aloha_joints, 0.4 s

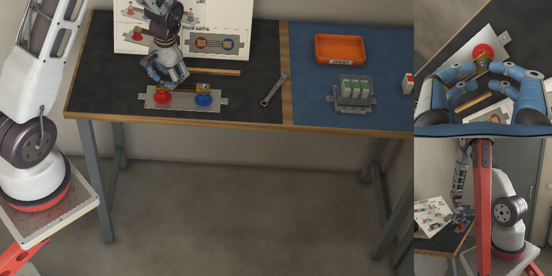R joints -12 32 119 0 30 -89, 728 98 913, 0 0 -100, -20 98 0, 19, tips 18 -18 130, 18 18 131, -18 17 130, -18 -17 130. Torso joints 452. Base. Camera 66 -836 2095, 41 46 -78, 77 -63 3
[-0.208, 0.552, 2.072, -0.005, 0.522, -1.557, 0.15, 0.018, -0.018, 0.130, 0.018, 0.018, 0.131, -0.018, 0.017, 0.130, -0.018, -0.017, 0.130, 0.452, 0.000, 0.000, 0.000]

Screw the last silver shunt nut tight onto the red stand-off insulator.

[-0.235, 0.544, 2.090, -0.009, 0.508, -2.317, 0.07, 0.018, -0.013, 0.130, 0.018, 0.013, 0.131, -0.018, 0.012, 0.130, -0.018, -0.012, 0.130, 0.452, 0.000, 0.000, 0.000]
